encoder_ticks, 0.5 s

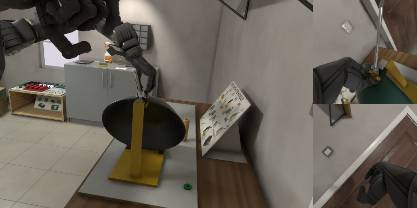R joints 84 63 -56 113 42 -65 50, 602 -278 510, 64 0 -77, 77 0 64, 11, tips 14 23 91, 14 56 92, 5 36 62, -8 34 55, -17 33 50. L joints 121 53 -122 106 82 -49 41, 566 215 314, 0 0 -100, -96 27 0, 1, tips 14 -32 105, 18 -49 106, 3 -42 103, -10 -41 102, -23 -42 91. Torso joints 783. Base. Camera 701 -532 538, -11 94 -33, 99 15 8
3008,2766,1415,3335,2526,1310,2617,11,14,23,91,14,56,92,5,36,62,-8,34,55,-17,33,50,3426,2653,662,3251,2984,1491,2516,1,14,-32,105,18,-49,106,3,-42,103,-10,-41,102,-23,-42,91,783,0,0,2048

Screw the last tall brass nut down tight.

3007,2766,1415,3333,2526,1312,2616,11,14,23,91,15,55,92,5,36,62,-8,34,55,-18,33,50,3429,2642,659,3260,2950,1470,2594,0,16,-58,92,17,-29,97,3,-40,102,-10,-40,102,-23,-42,91,783,0,0,2048
